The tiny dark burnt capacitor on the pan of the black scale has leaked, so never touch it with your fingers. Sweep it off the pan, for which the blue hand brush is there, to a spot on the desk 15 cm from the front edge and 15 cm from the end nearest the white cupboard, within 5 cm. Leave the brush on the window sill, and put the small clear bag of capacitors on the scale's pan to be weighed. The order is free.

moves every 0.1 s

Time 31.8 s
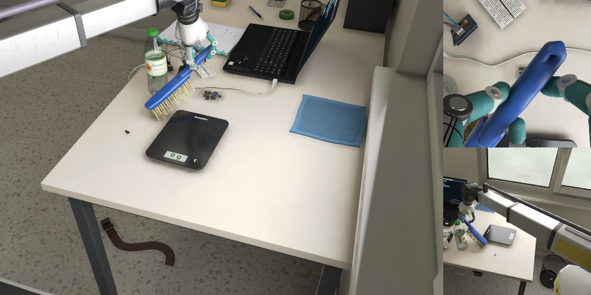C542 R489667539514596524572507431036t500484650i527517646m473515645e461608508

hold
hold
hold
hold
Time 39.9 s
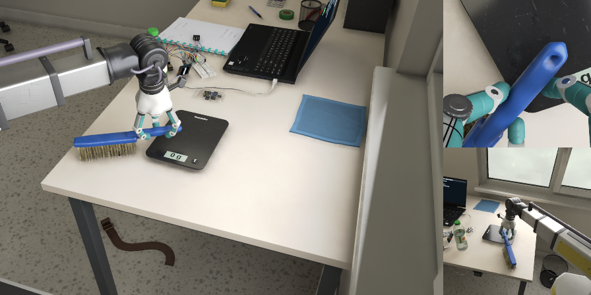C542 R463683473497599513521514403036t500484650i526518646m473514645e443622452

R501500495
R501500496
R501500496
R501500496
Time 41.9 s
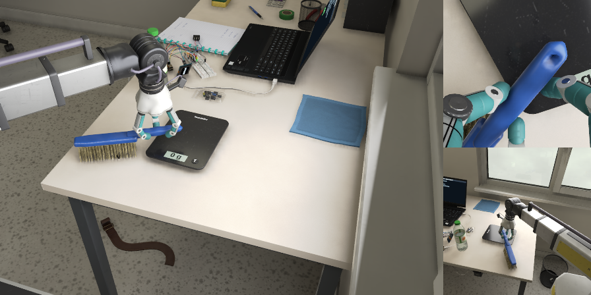C542 R463683474497599513521513403036t500484650i527517646m474514645e443622453

R499494500e498494500
R500488500e498488500
R500481500e499482500
R500476500e499478500
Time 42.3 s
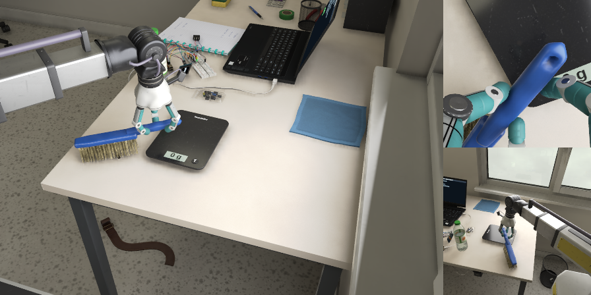C542 R463677474498599513521513403036t500484650i526517645m473515646e442618453

R499471500e499476499
R500469500e500477498
R500469500e501477499
R500470500e501477500
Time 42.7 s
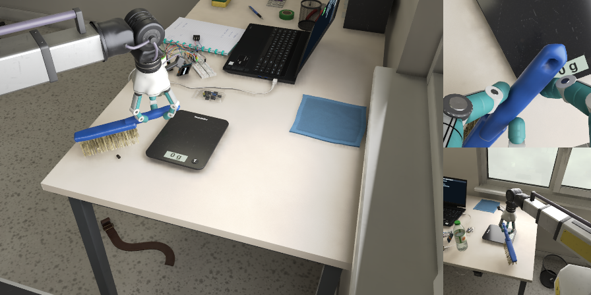C542 R463667474499599514522514403036t500484650i526517645m473515646e442607453

R500469500e501477500
R500470499e501477500
R500469499e501477500
R500470500e501477500
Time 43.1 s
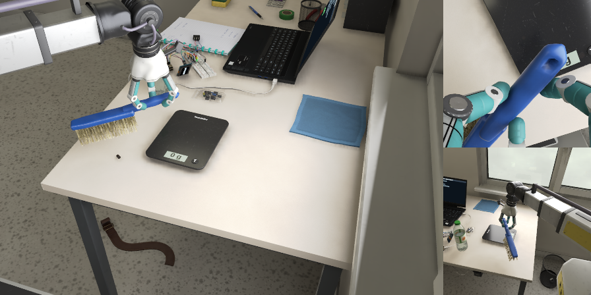C542 R463657474499599514522514403036t500484650i526516645m473515646e442597452

R500470500e501477501
R500470500e501477500
R500470500e501477500
R500470500e501477500
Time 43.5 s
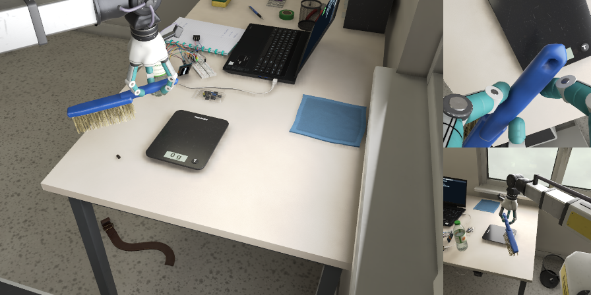C542 R463647474499599514522514403036t500484650i526516645m473515646e442587453

R500473500e501477501
R499478500e501478502
R499485500499500501500e501486502
Re501495501
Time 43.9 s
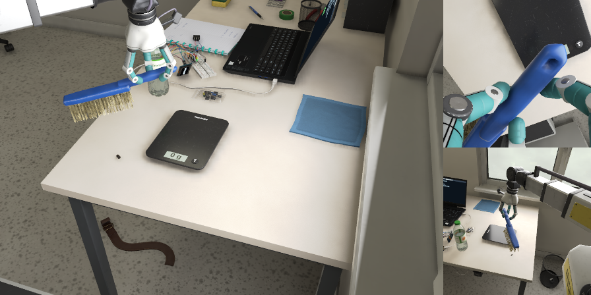C542 R463639474499599513522513403036t500484650i526517645m473515646e442579453

hold
hold
hold
R511500490499495501500
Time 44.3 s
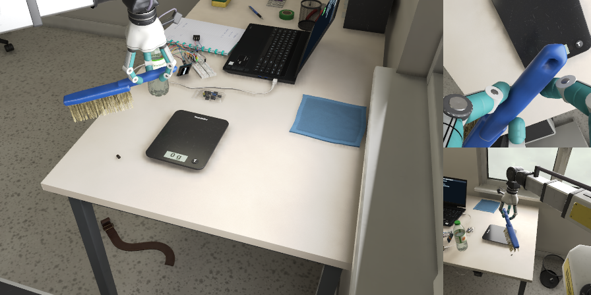C542 R463640474498599513522513403036t500484650i526517645m473515646e442579453

R524500480499490501500
R537500470499486501500
R542500466499484501500
R546500462498482500500
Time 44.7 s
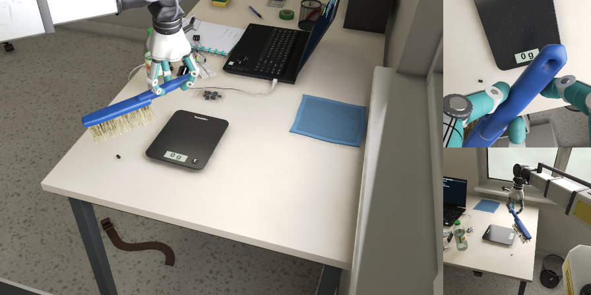C542 R478640461496599511541512410036t500484650i526516645m473515646e455579445

R548501460498481500500
R549500460498480500500
R549500460498480500500
R549500460498481500500
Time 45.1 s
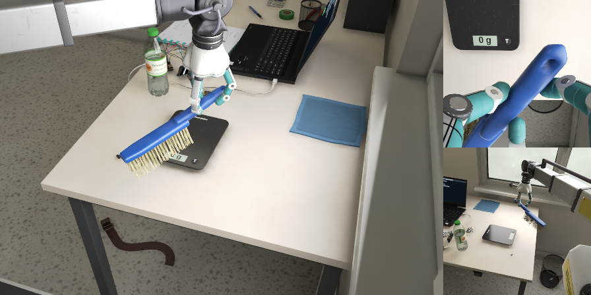C542 R498640444494600508565510425036t500484650i526516645m473515646e475579434

R549501460498481499500
R549501460498481499500
R548500460498480499500
R548499460498480499500
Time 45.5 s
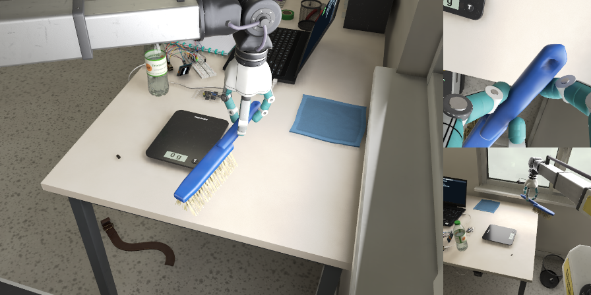C542 R518640427494600505583507445035t500484650i526516645m473515646e494579421

R549500460498481499500
R549500460498481499500
R549500460498481499500
R548500460498481499500
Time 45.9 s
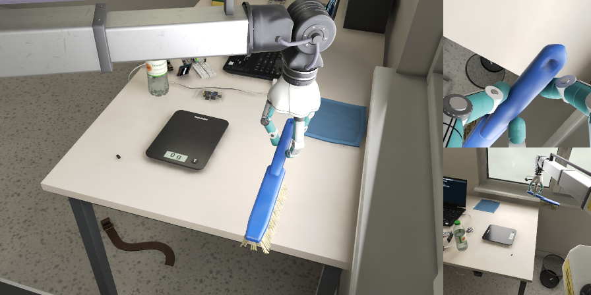C542 R538640410495600502595505470035t500484650i526516645m473515646e514579409

R548500460499481498500
R548500460499481498500
R547500461499482499500
R545500463499485499500
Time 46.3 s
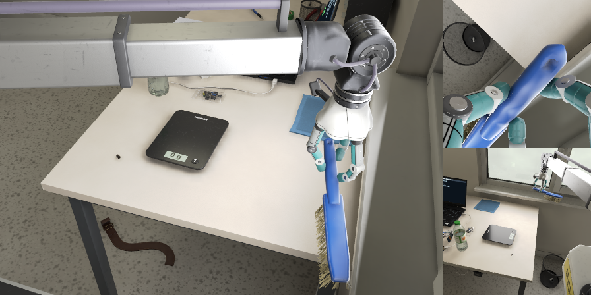C542 R558640393497600501600503496036t500484650i526516645m473515646e532579395

R541500466499488499500
R535500471499493499500
R529500477499497499500
R522500482
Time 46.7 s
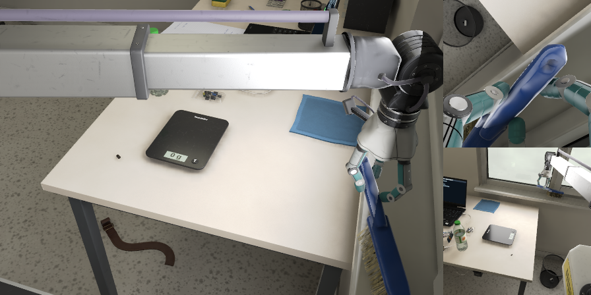C542 R572640382498600501600502505036t500484650i526516645m473515646e547579384

R516500486
R508500493498500499500
hold
R499499500
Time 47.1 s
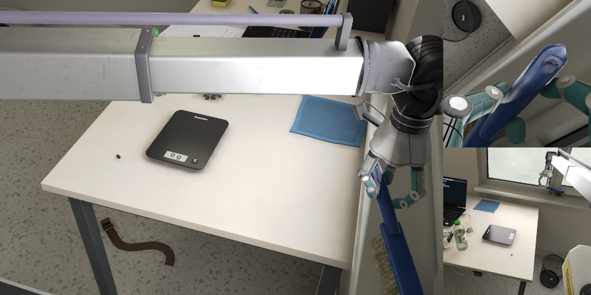C542 R575640379499600500600501505036t500484650i526516645m473515646e551579381

hold
hold
R500504500e500505500
R500512500e500513500
R500522500e500520500
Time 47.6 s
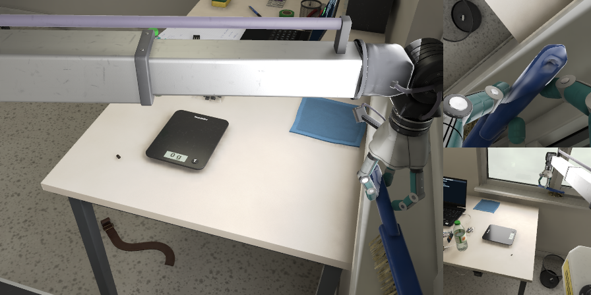C542 R575642379499600500600501505036t500484650i526516645m473515646e551581381

R500527500e500523500
R500528500e500524501
R500525500e500523501
R500519500e500520500
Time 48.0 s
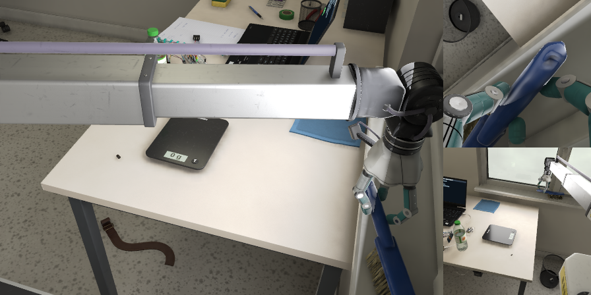C542 R575652379499600499600501505036t500484650i527517646m474515645e551591381

R500510500e500511499
R499502500501500500500
hold
hold
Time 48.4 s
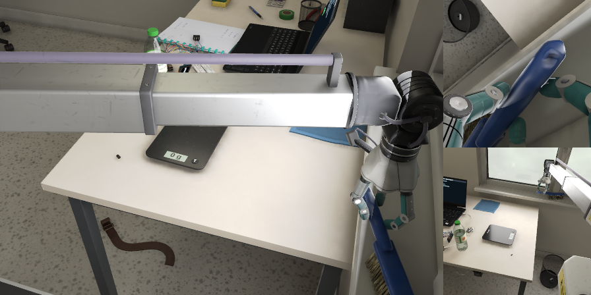C542 R575655379499600499600501505035t500484650i526517646m474515645e551593381

hold
Rt500501498i511506500m489506500
Rt500490498i512507500
Rt500491498i513507501m488507501
Rt500490499i513507500m487507500
